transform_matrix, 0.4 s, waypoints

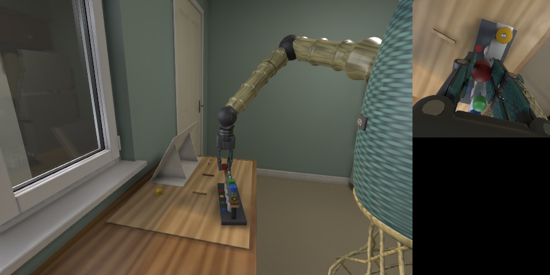R 612 -300 169, 1 1 -100, -91 -41 -1, 29. Base. Camera 332 539 563, 39 -88 -28, -91 -41 1
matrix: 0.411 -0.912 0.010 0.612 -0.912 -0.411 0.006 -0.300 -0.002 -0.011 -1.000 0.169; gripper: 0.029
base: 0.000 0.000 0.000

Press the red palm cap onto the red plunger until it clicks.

matrix: 0.411 -0.912 0.002 0.593 -0.912 -0.411 0.000 -0.317 0.001 -0.002 -1.000 0.163; gripper: 0.019
